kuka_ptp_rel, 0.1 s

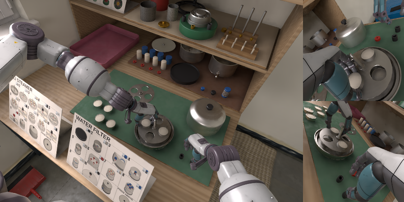R joints 79 71 -76 115 76 -41 -4, 614 -279 111, 0 1 -100, 69 73 1, 38, tips 21 29 153, 34 87 154, 9 87 154. L joints 109 38 -114 116 37 -49 70, 638 5 93, 1 1 -100, -84 54 0, 50, tips 21 -21 154, 34 -91 155, 9 -92 155. Torso joints 483. Base. Camera 201 -303 926, 53 34 -77, 58 -82 3

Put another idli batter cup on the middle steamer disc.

R: GRIP(38.0)
L: PTP_REL {A1 1.06, A2 1.27, A3 -0.68, A4 -0.19, A5 1.43, A6 1.95, A7 -2.33}
L: GRIP(63.5)
L: SET_thumb({thumb_x 0.0, thumb_y 2.9, thumb_z 0.0})
L: SET_index({index_x 0.0, index_y -4.0, index_z 0.0})
L: SET_middle({middle_x 0.0, middle_y -3.5, middle_z 0.0})
